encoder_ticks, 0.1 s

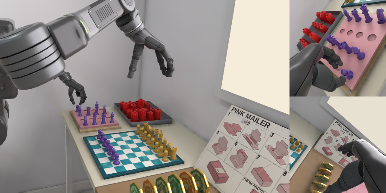R joints 110 76 -84 116 -100 80 -139, 433 -342 412, 5 0 -100, 100 0 5, 96, tips 15 -12 123, 21 106 124, 4 106 125, -13 107 122, -28 104 102. L joints 32 89 -68 106 98 -18 -26, 363 414 79, 5 -3 -100, -87 49 -5, 24, tips 15 -27 124, 23 -66 125, 6 -67 126, -10 -40 66, -21 -39 60. Torso joints 374. Base. Camera 88 -1032 565, 42 86 -28, 91 -42 7
3303,2916,1092,3372,910,2962,462,96,15,-12,123,21,106,124,4,106,125,-13,107,122,-28,104,102,2415,3063,1278,3252,3165,1849,1752,24,15,-27,124,23,-66,125,6,-67,126,-10,-40,66,-21,-39,60,374,0,0,2048

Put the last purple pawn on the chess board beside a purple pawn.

3303,2916,1092,3372,910,2962,462,96,15,-12,123,21,106,124,4,106,125,-13,107,122,-28,104,102,2416,3062,1279,3253,3159,1848,1758,25,15,-27,124,23,-66,125,6,-68,125,-10,-40,66,-21,-39,60,374,0,0,2048
